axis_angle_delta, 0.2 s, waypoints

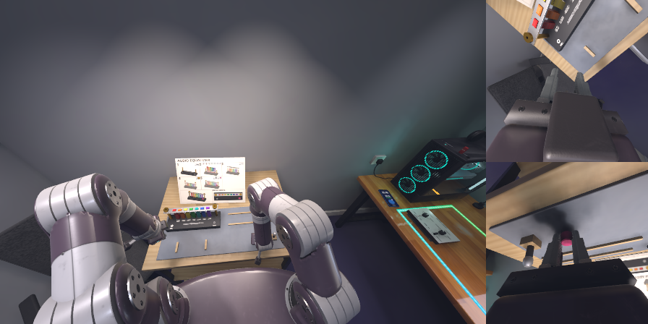R 355 -125 38, 41 -6 -91, 14 99 0, 23. L 353 326 214, 33 16 -93, -84 -40 -37, 34. Base. Camera 24 -6 927, 72 -6 -70, -9 -100 0

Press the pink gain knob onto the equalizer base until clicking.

right position: 1.1 2.7 1.3; rotation: -0.02 -0.05 1.00 4.1; gripper: 0.0
left position: 0.0 0.0 0.0
base: 0.0 0.0 0.0
